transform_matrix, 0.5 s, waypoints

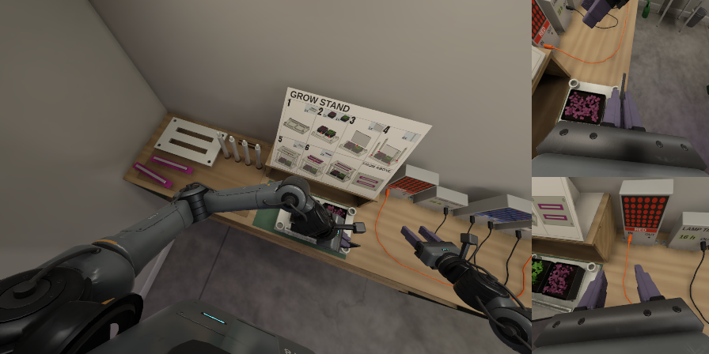R 437 -428 205, 66 24 -71, 34 -94 0, 50. L 322 -205 231, 1 -69 -73, -100 -2 0, 8. Base. Head 20 69. Camera 213 19 854, 34 12 -93, 34 -94 0
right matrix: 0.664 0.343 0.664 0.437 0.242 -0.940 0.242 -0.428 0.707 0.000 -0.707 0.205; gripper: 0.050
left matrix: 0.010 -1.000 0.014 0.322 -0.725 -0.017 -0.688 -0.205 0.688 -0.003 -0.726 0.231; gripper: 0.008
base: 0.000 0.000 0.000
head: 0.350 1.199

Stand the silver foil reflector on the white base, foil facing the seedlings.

left matrix: 0.010 -1.000 0.003 0.323 -0.723 -0.009 -0.691 -0.204 0.690 0.005 -0.723 0.222; gripper: 0.006
